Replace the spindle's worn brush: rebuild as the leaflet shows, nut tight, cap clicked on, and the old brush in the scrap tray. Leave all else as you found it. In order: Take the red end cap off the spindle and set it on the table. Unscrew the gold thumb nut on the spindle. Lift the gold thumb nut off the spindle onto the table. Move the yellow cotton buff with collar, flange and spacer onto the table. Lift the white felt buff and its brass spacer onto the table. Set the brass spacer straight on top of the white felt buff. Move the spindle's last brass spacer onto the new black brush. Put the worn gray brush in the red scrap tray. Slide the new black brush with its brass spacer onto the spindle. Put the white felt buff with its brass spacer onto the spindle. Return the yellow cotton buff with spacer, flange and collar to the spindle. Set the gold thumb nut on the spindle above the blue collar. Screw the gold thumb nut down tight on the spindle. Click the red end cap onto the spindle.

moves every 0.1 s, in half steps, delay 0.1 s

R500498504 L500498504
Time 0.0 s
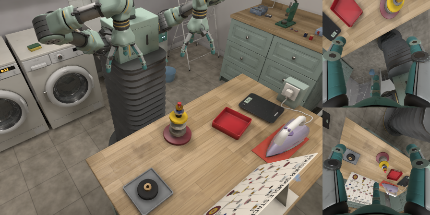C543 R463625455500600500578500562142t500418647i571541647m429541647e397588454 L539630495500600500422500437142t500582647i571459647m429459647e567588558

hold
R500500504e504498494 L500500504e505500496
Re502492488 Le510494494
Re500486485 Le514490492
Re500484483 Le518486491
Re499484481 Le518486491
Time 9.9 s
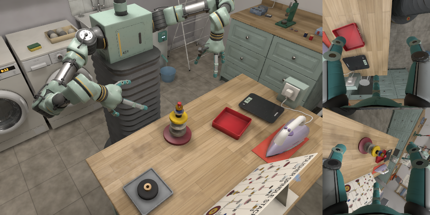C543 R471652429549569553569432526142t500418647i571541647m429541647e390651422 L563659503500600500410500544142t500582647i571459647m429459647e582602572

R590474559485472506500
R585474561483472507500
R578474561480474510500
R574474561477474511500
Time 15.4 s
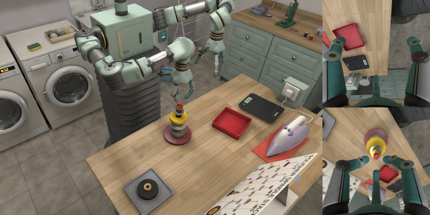C543 R520669452500600500558500582036t500473647i522513647m478513647e455626430 L563659503500600499410500544142t500582647i571459647m429459647e582602572

R496546501t500505500i495497500m505497500
R496526501500500500500t500505500i495497500m505497500
Rt500505500i495497500m505497500
Rt500505500i495497500m505497500
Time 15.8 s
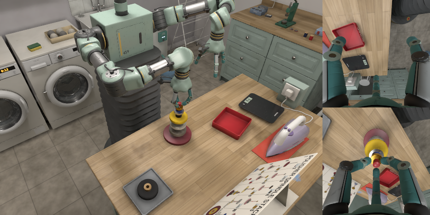C543 R520677452499600500558500581023t500480647i517509647m483509647e455630430 L563659503500600500410500544142t500582647i571459647m429459647e582602572

Rt500505500i495497500m505497500
Rt500505500i495497500m505497500
Rt500505500i499499499m501500499
Rt500506497i491495495m510495495
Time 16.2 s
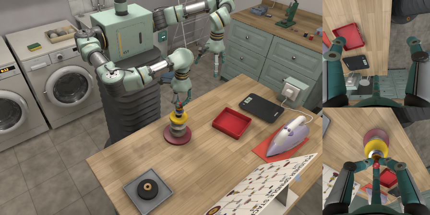C543 R520677452500600500558500581014t500485648i513507648m486508648e455630430 L563659503500600499410500544142t500582647i571459647m429459647e582602572

Rt500516490i477487484m523487484
Rt500525483i467481472m534480472
Rt500527482i465480469m535479469
Ri466480470m534480470
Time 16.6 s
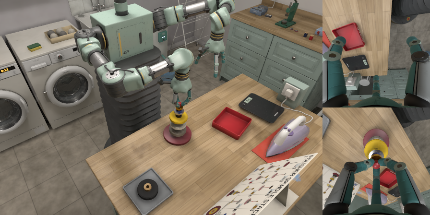C543 R520677452500600500558500581010t500487646i511507646m489508646e455631430 L564659503500600500410500544142t500582647i571459647m429459647e582602572

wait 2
Rt500521487i472483478m527481478
Rt500519489i475485482m524483482
R496492500
Rm524483482
hold
Rt500522487i471483478m527481478
Rt500524484i469482474m529479474
Rt500527482i466480470m532477470
R496492500
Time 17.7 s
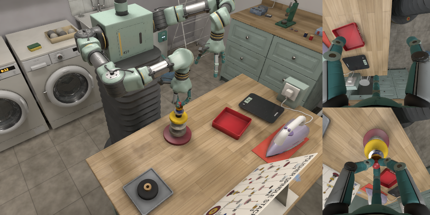C543 R520677452500600500558500581010t500487646i511507646m489507646e454630430 L564659503500600500410500544142t500582647i571459647m429459647e582602572

R496488501t500524484i470481474m530480474
R498480501t500520488i475483481m526483480
R498470501t500519489i477484483m525484482
R496470500
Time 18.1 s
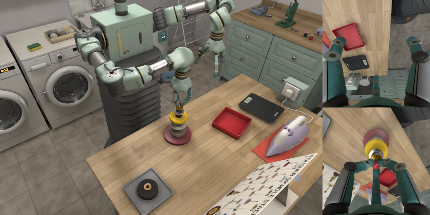C543 R520675452500600500558500581010t500486646i510507646m488506646e455628430 L563659503500600500410500544142t500582647i571459647m429459647e582602572

R496478500
hold
R496496501
Ri478483482
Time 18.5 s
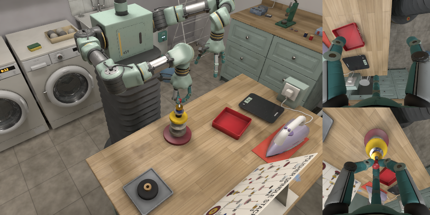C543 R520672452500600500558500581010t500486646i510507646m488506647e455626430 L563659503500600500410500544142t500582647i571459647m429459647e582602572

hold
hold
hold
R496498501
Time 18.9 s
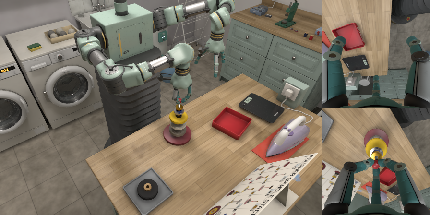C543 R520672452500600500558500581010t500486646i510507646m488506647e455626430 L563659503500600500410500544142t500582647i571459647m429459647e582602572

R496500501
hold
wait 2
R486484497500496500500t500515492i483487488m520488487 L483500485500506500500t500496500i496502500m504502500
R470474488500494500500t500505498i494495497m507496497 L467502466500512500500t500488500i489506500m511506500
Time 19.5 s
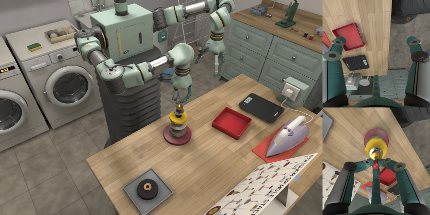C543 R520672452499600500558500581011t500486646i510507646m488506647e455626430 L563659503500600499410500544142t500581647i570460647m430460647e582602571

R437478471500486500500t500499500i501500500m499500500 L444508436502520499500t500488500i490506500m510506500
R404498454500478500500 L426510416502526499500t500490500i491506500m509506500
R385526443500472500500 L413512401500532500500t500494500i491506500m509506500
R378546441502472499500i499500499 L407514397500534500500t500495500i490505500m510505500
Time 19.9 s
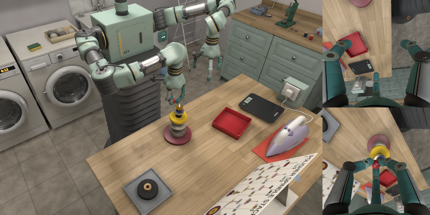C543 R508671445500600500549501587015t500484647i512507647m486507647e442625424 L553661491500600500417500556116t500567647i557467647m443467647e579600555

R386564446502474499500 L407514397500534500500t500495500i490505500m510505500
R393576452500474500500t500502499i498499499m502499499e391556474 L410516398500534500500t500494500i490505500m510505500
R399584456500474500500 L412514397498534501500t500492500i490506500m510506500
R401586456498476501500 L413514399498534501500t500492500i490506500m510506500
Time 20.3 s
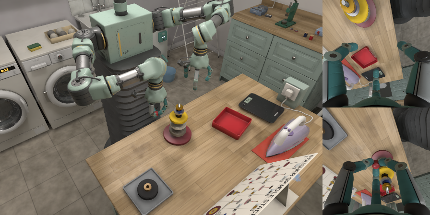C543 R489683436500600500535500594015t500484646i512508646m486507647e422634419 L538664473500600501430499572093t500559647i545474647m455474647e571600534

R401586456500476500500i498499499m503499499 L413514401498534501500t500491500i491506500m510506500
R400586454500476500500t500502499i497499499 L415514405498532501500t500492500i496503500m504503500
R400586454500476500500 L428512421498528501500t500492500i496502500m504502500
R400586454500476500500i497498499 L447508442498520501500t500490500
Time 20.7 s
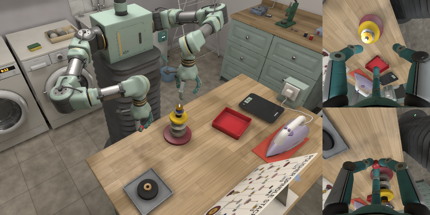C543 R472698428500600500521500598014t500484646i512508646m486508647e403641418 L524667456500600501445499584074t500549647i537479647m463479647e560602516

R402586455498476501500 L471504471t500494499i489506498m511506498
R406586458498476501500i497498499m503498498 L489500489t500498500i499501500m501501500
R414590463498480501500t500502499m504498498 L501498502497502499500t500498500
R430592470500484500500 Lt500498500
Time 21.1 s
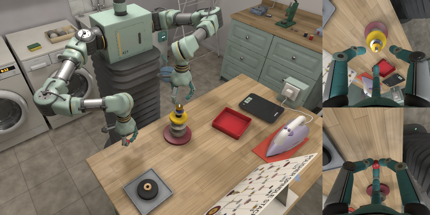C543 R456713420500600500507500600014t500484646i512508647m487507647e386647422 L520668451500600500449500586064t500543647i533481647m467481647e556602512

R453588480500490500500t500503499
R477578492i496498498 L501498502500500500500
R493558498i496497498m504498498
R501540504m504497498
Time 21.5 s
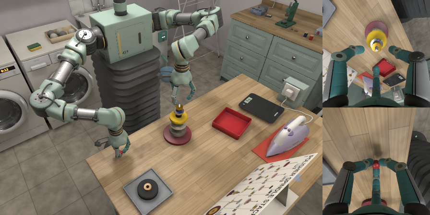C543 R450728417500600500503500600014t500485646i512508647m487507647e382652424 L520668451500600500450500586065t500541647i535480647m465480647e556602512

R501520504
R501508504 L500496506
hold
hold
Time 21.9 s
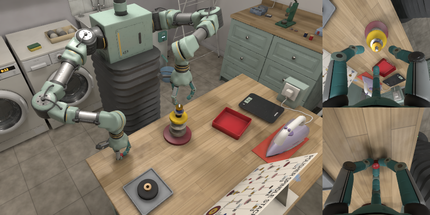C543 R450730417500600500503500600013t500484646i512507646m487507646e382654425 L520667452500600500450500586065t500541647i535480647m465480647e556602512

Rt500504499m504498499
Ri496497498
Rm505498499
Ri495497498m505497499
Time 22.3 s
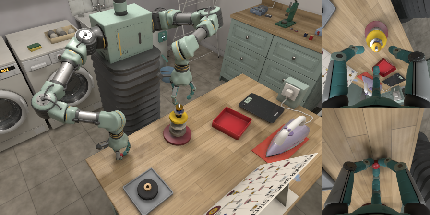C543 R451730417500600500503500600013t500485646i512507646m487507647e382654425 L520667452500600500450500586065t500541647i535480647m465480647e556602512

L500496504
hold
Rt500504498i495497497
Rm504497498
hold
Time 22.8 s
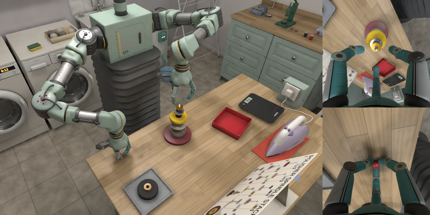C543 R451730417501600500503500600013t500484647i512507646m488507647e382654425 L520667452500600500450500586065t500541647i535480647m465480647e556602512

Ri494497497
Rt500496498i503502498m495502499 L501500504500502500500t500495500i495503500m505503500
Rt500489498i509505498m490505498 L501504504500508500500
Rt500487499i511506499m488506499 L501510504500518500500t500495500
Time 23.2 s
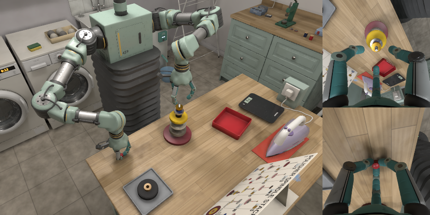C543 R450730417500600500503500600016t500482645i513508645m486507646e382654425 L520667452500600500450500587060t500539647i533481647m467481647e556602512

Rt500489501i510505501m489507500 L501516504500528500500i496502499m504502499
Rt500493502i505503502m492505501 L501520504500536500500t500492498i490506497m510506497
Rt500497501i501500501m499501501 L500524504500542500500t500498500i499500500m500500499
R500486504t500506499i491495497m511494497 L500524504500542500500m498498501
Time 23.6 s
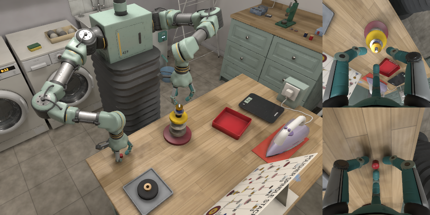C543 R450731417500600500503500600039t500471645i522513645m475514645e382654425 L520670452500600500465500594044t500532646i525486645m475486645e556603512

R499468503t500516495i481489491m522488491 L500524504500542500500i505497501
R501450502t500522491i475486485m527485485 L501530504498536501500m498499501
R501440502t500495503i509505504m492505504 L500540504t500501500
R501448504 L501546504500512500500
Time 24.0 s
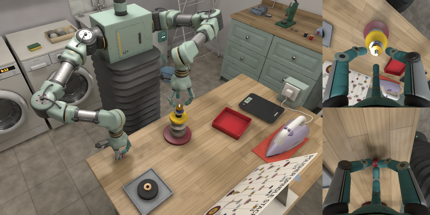C543 R450726417500600500503500600000t500488640i506502637m494502637e382651424 L520675452500600500488500599051t500533646i529483646m471483647e557606512

L500542504
L500530504
R499494503i503502501
hold
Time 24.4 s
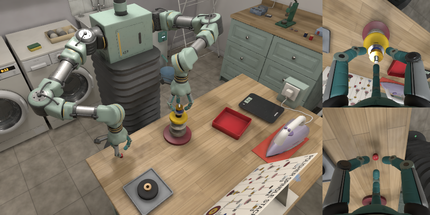C543 R450721417500600500503500600036t500473647i522513646m478513646e381649424 L520682452500600501491499600052t500534646i530483646m471483647e557610511

L501498504
hold
hold
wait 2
R505498502
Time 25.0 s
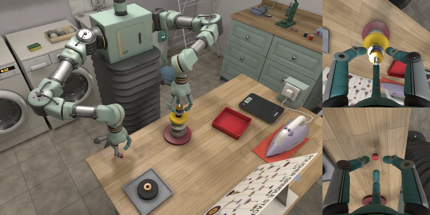C543 R450721417500600500503500600037t500473647i523513647m477513646e381649424 L521683452500600501491499600052t500534646i530483646m471483647e557610511

hold
hold
R501496504
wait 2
Lt500494500i495503500m506503500
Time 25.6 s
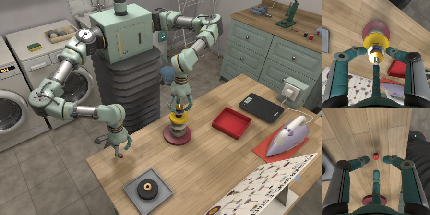C543 R451721417500600500503500600037t500473647i523513647m477513646e382649424 L521683452500600501491499600052t500534646i530483646m471483647e557610511

Lt500488500i490506500m511506500
Lt500488500i490506500m511506500
Lt500495500i491505500m505503500
Lt500501500i499501500
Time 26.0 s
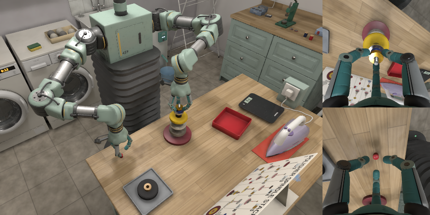C543 R451721417500600500503500600037t500473647i523513647m477513646e382649424 L520682452500600501491500600032t500524647i521488647m480488647e557610511

Lt500491496i489506495m512507494
Lt500481492i479512488m523513487
Lt500481491i477513486m524514485
Lt500481491i477513486
Lm524514485
Li476513486m525515485
Lt500481490m525515484
Lt500480490i475513485m526516483
Li474513485
Lt500479489i473514483m527517482
Lm528517481
Lt500478489i472514483
L501494504i471514482m529518480
Lt500477488
Li470515481m530518479
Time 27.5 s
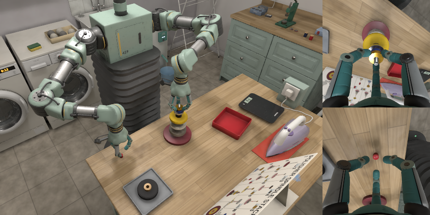C543 R451721417500600500503500600037t500473647i523513647m477513646e382649424 L520683452500600501491499600028t500521646i520489646m481489646e557610511

Lt500476486i469515479m531519477
Lt500476487
L501494504498496501500
L501494502498460501500
L501494502498412501500e504520499
L501494502500370500500
L499494503500350500500t500475487i467515479m532520477
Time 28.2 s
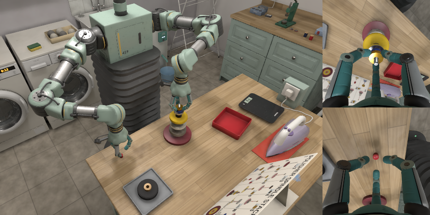C543 R451721417500600500503500600037t500473647i523513647m477513646e382649424 L520683452500600500463500593028t500521646i520490646m482488646e558612511

L499494503500346500500
L499494503500346500500
L500494504500348500500
L500494504500348500500i468514479m531520477e503530497
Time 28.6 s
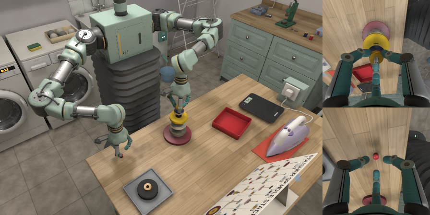C543 R451721417500600500503500600037t500473647i523513647m477513646e382649424 L520683452500600501405500530028t500521646i519489646m481489646e559616511

L500494504500348500500
L500494504499346498500
L500494504499346498500
L500494504499346498500t500476487i469514480m531519478e498534494
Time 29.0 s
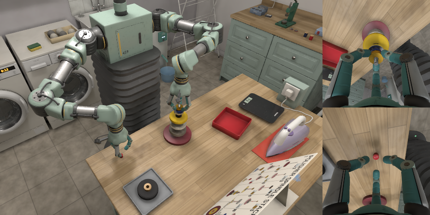C543 R451721417500600500503500600037t500473647i523513647m477513646e382649424 L520683452500600501416500445028t500521646i519489646m481489646e559620511

L500494504500348500500
L499494503500348500500
L499494503500348500500
L499494503499346498500
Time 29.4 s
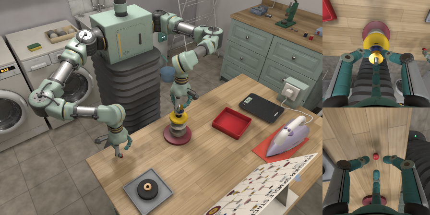C543 R451721417500600500503500600037t500473647i523513647m477513646e382650423 L521683452500600500490500401028t500521646i519489646m481489646e560626510

Re506500500 L499494503499346498500e496538495
L499494503500346500500
L499494503500348500500
L499494503500348500500
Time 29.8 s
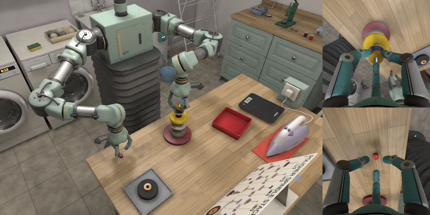C543 R451720417500600500503500600037t500473647i523513647m477513646e382649424 L521683452500600500571500430028t500521646i519489646m481489646e559633510

L499494503499348498500
L499494503499348498500e490542496
L499494503500352500500
L499494503500356500500
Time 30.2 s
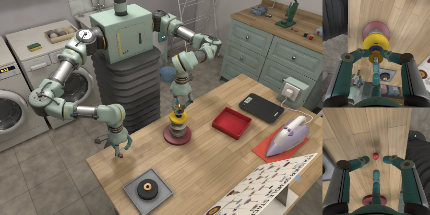C543 R451721417500600500503500600037t500473647i523513647m477513646e382650424 L521682452500600500599500511028t500521646i519489646m481489646e558639510

L501494502500358500500e489524494
L501494502500360500500e494508496
L501494502500382500500
L501494502500424500500
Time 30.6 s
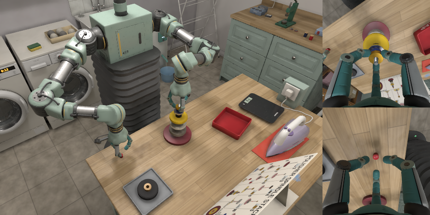C543 R451721417500600500503500600037t500473647i523513647m477513646e382649424 L520682452500600500559500580028t500521646i519489646m481489646e557642509

hold
hold
hold
hold
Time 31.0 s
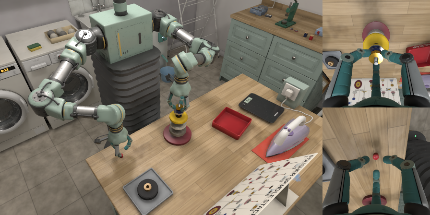C543 R451721417500600500503500600037t500473647i523513647m477513646e382649424 L520682452500600501539499592028t500521646i519489646m481489646e557643509

Lt500486494i481508491m519511490
L501494502497504499500t500499500i498501500m502501500
Lt500501500i501499500m499499500
L501496502499510498500t500502500i502499500m498499500e502486499
L501496502500546500500t500503499i502498499m498498499e510460503
L501498502500590500500t500507499i505497499m493496499
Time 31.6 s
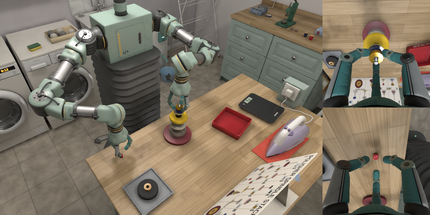C543 R451721417500600500503500600037t500473647i523513647m477513646e382649424 L520682452500600500542500591034t500524646i522487647m479488647e557641509

L501496504500624500500t500509500i506496500m493496500
L500498504500638500500
L500496504500640500500t500503501
L500498504500642500500
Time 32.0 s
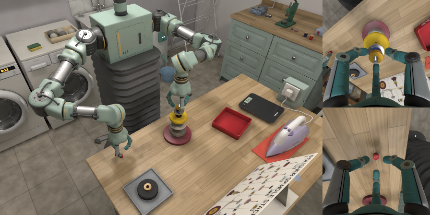C543 R451721417500600500503500600037t500473647i523513647m477513646e382649424 L521682452500600500590500544049t500533646i527484646m473484646e559632510

L500498504500642500500i501500500m499500500
L500498504500642500500
L500498504500642500500
L501496504500642500500
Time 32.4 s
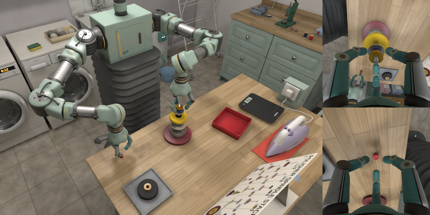C543 R451721417500600500503500600037t500473647i523513647m477513646e382649424 L520682452500600500593500463050t500533647i528484646m472484647e560626511

L501496504500642500500e497474499
L500496504500642500500
L499498503500642500500
L499498503500644500500
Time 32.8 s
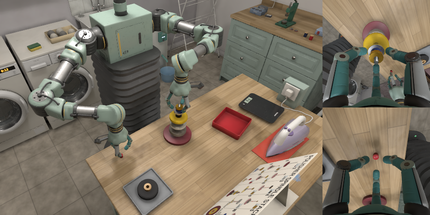C543 R451721417500600500503500600037t500473647i523513647m477513646e382649424 L520682452500600500536500407050t500533647i528484646m472484647e560621511

L501498502500644500500
L501496504500642500500
L501496504500642500500
L500496504500642500500
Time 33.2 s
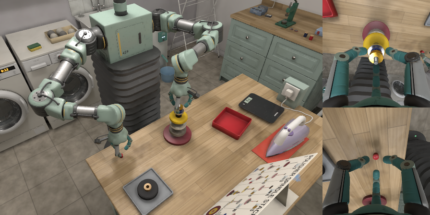C543 R451721417500600500503500600037t500473647i523513647m477513646e382649424 L521682452500600500455500411050t500533647i528484646m472484647e559616511

L500498504500642500500e495486498
L500498504501642502500
L500498504501642502500
L501496502500644500500
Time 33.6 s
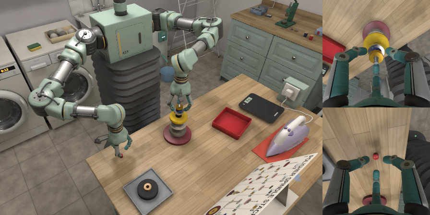C543 R451721417500600500503500600037t500473647i523513647m477513646e382649424 L520682452500600500404500473050t500533647i528484646m472484647e558613511

L501498504498644501500
L499498503498636501500
L500498504500596500500
hold
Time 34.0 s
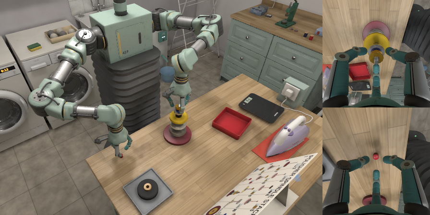C543 R451721417500600500503500600037t500473647i523513647m477513646e382649424 L520682452500600500414500552050t500533647i528484646m472484647e557609511

L501498504500516500500
hold
hold
L500496504500498500500t500496500i497502500m504502500
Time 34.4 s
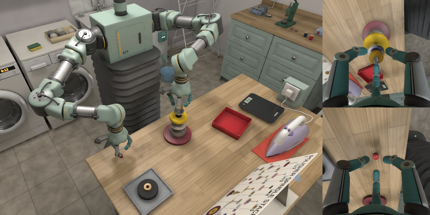C543 R451721417500600500503500600037t500473647i523513647m477513646e382649424 L520682452500600500422500563050t500533647i528484646m472484647e557609511

L500496504500496500500t500488500i490506500m510506500
Lt500488500i490506500m510506500
Lt500497500i498501500m502501500
Lt500493497i491505496m509505496
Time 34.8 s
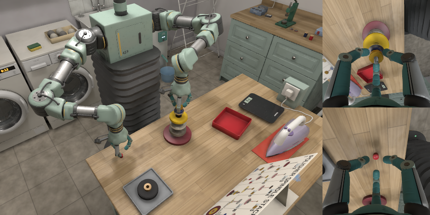C543 R451721417500600500503500600037t500473647i523513647m477513646e382649424 L520682452500600500421500561032t500524647i521488647m479488647e557609511

L501498502500492500500t500483492i480511489m521512488
L501498502500456500500t500475486i470517480m530518479
L501496502500412500500t500473485i468518477m532518477
L501496502500378500500
